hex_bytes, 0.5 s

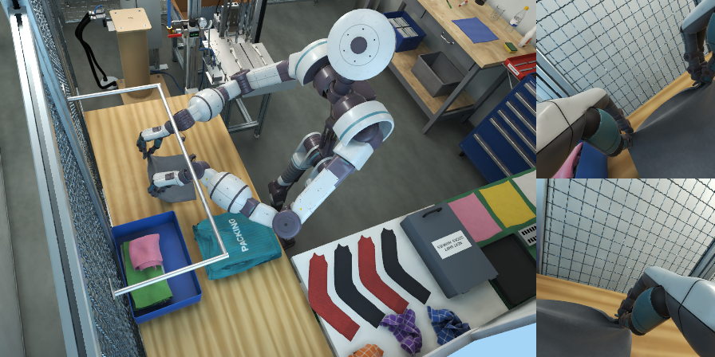R -296 1554 1105, -26 93 -25, -95 -29 -10, 0, tips 19 46 153, 30 60 154, 6 64 155. L -213 1562 903, -30 95 -7, 93 30 23, 0, tips 23 -47 153, 31 -66 156, 6 -62 153. Base. Camera 1669, 16 82 55, 98 -19 0

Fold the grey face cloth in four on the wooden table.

7BA6857A877A7F0804FFF8008008008008008008008008008188C7880864811863FFF800800800800800800800800800800800800
